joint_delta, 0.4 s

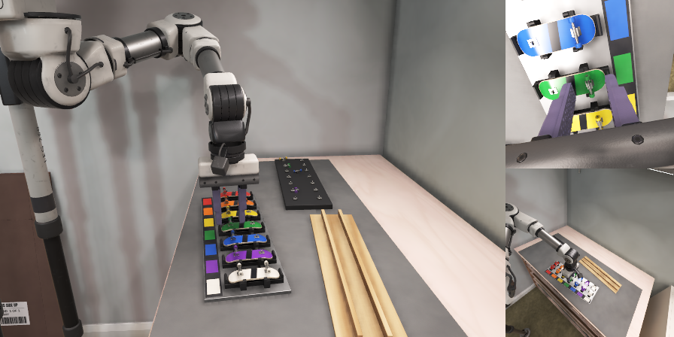R joints -53 104 105 138 92 69 7, 550 -71 51, 0 0 -100, -100 1 0, 35. Torso joints 608. Base. Camera 500 -749 375, 13 94 -31, 99 -15 -2

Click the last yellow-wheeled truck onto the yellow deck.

R429527451488440514570500 B500500500
